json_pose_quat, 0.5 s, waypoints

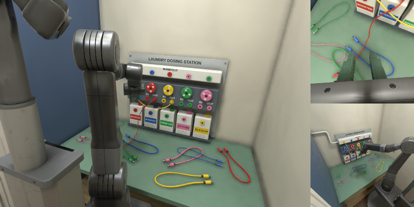R 500 122 335, 52 28 -81, 48 -88 0, 25. Base. Camera -345 -300 663, 89 31 -35, 34 -94 4
{"arm": {"position": [0.500, 0.122, 0.335], "rotation": [0.074, -0.922, -0.236, -0.299], "gripper": 0.025}, "base": [0.000, 0.000, 0.000]}

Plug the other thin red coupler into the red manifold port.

{"arm": {"position": [0.463, 0.165, 0.248], "rotation": [0.164, -0.778, -0.561, -0.231]}}
